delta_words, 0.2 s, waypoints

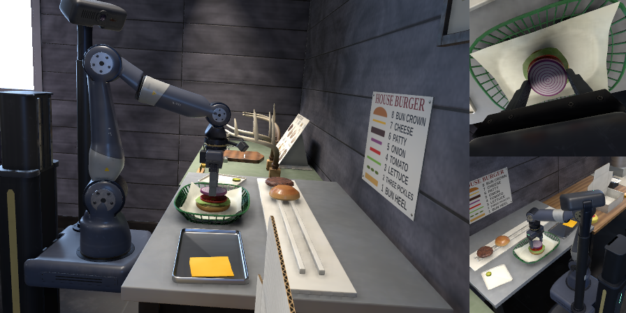R -43 325 1134, 0 100 -1, -1 -1 -100, 75. Base. Camera 391, 1 19 98, 100 -6 0

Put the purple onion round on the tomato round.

R down 3 away 1 tipaway 0 close 4 B500500500
